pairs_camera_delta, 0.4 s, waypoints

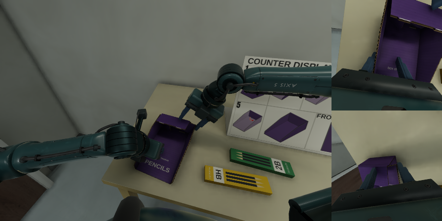R 87 41 500, -37 59 71, 84 54 0, 59. L -43 130 484, 24 31 92, 92 23 -32, 53. Base. Camera 1288, 0 -77 -64

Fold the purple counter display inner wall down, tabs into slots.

R: position x=-24 y=+7 z=-1 rotation rx=-3.6 ry=+4.2 rz=-5.4 grip=-1 | L: position x=+1 y=+9 z=+9 rotation rx=-1.0 ry=-0.9 rz=+1.2 grip=-4 | base forward=+0 left=+0 turn_left=+0.0
